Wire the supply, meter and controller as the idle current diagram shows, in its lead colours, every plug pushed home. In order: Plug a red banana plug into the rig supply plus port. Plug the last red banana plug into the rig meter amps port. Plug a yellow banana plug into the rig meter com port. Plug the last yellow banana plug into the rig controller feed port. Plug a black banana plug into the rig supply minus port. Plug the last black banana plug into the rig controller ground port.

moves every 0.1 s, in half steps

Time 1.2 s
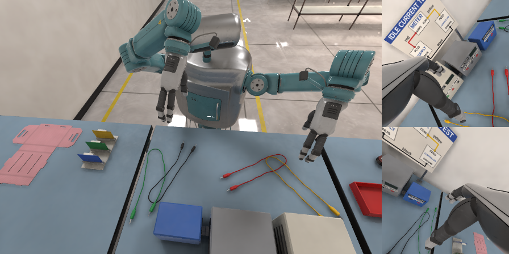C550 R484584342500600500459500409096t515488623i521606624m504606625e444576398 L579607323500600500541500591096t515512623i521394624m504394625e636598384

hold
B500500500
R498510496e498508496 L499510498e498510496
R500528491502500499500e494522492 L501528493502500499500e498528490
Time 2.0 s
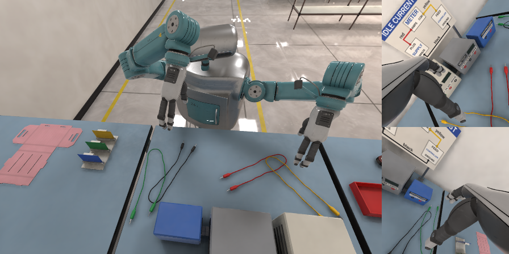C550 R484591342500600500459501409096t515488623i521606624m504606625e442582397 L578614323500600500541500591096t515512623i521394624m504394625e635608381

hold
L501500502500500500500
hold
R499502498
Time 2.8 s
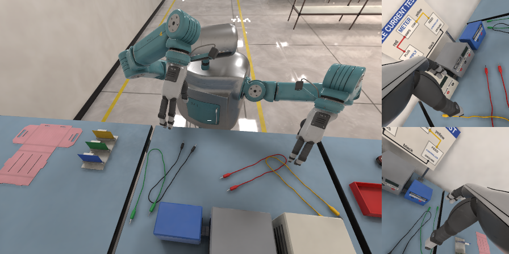C550 R484591342500600500459500409096t515488623i521606624m504606625e442582397 L575616323501600499555500583082t515502624i521406626m504405625e635610379

L460534494497560497500t500488500i500511500m500512500
L456536493497566497500t500488500i500511500m500512500
L456536495497568499500t500487500i500511500m500512500
L458536494497568499500t500488500i500512500m500512500
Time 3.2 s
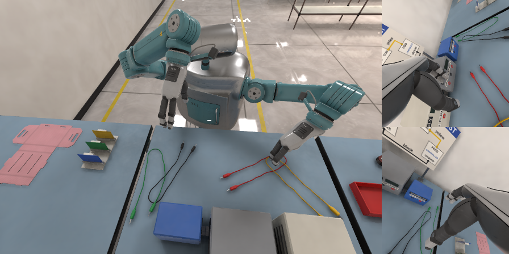C550 R484591342500600500459500409096t515488623i521606624m504606625e442582397 L567623322502600497585500553057t515489624i521418626m504417625e634610376

R500500500 L457538492496568500500t500489500i500512500m500512500
L457540492496568500500t500491500i500507500m500511500
L458540494496568502500t500492500i500506500m500505500
L458540494496568502500t500497500m500503500
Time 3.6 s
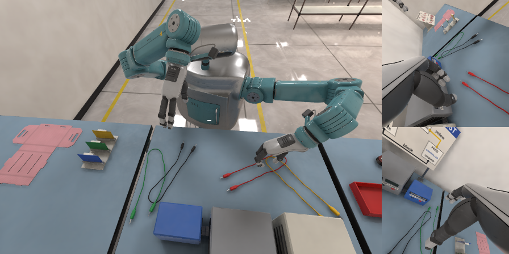C550 R484591342500600500459500409096t515488623i521606624m504606625e442582397 L558631321500600494600500506033t515478624i521429626m504430625e629602372

L457542492495568502500t500501500i500501500
L457544492495568502500t500496499i500505499m500503499
L458546494496568502500t500499500i500501500m500501500
L458548494496568502500t500495499i500504499m500501499
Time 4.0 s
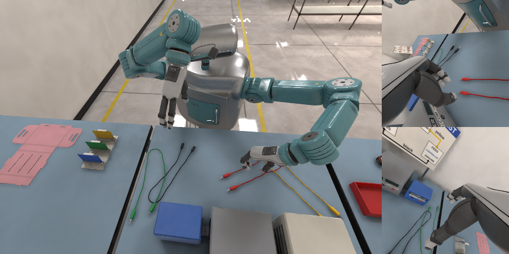C550 R484591342500600500459500409096t515488623i521606624m504606625e442582397 L549641319496600492590500457027t515475624i521433625m504432625e618595361

L457550492495568504500t500500501i500499500m500499500
L457554492495568504500i500499500
L460558494497564503500e436520443
L463562495497558503500e440530448
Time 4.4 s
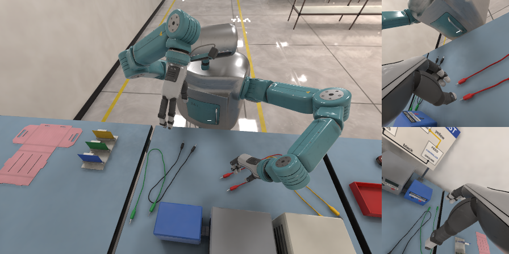C550 R484591342500600500459500409096t515488623i521606624m504606625e442582397 L539654318489599494555501416028t515475625i521432625m504432625e604596349

L472560495497546503500t500500499e454534459
L483548496498528501500e474530474
L493532499498512501500
hold
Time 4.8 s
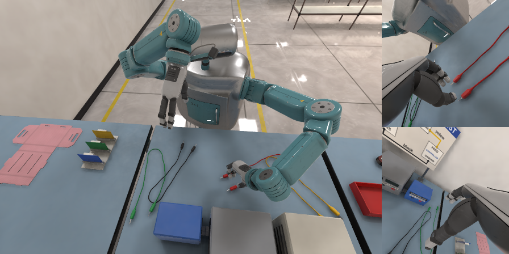C550 R484591342500600500459500409096t515488623i521606624m504606625e442582397 L535663317487599495538500408028t515475624i521432625m504432625e597602342

hold
L499500498500500500500
hold
L500500500
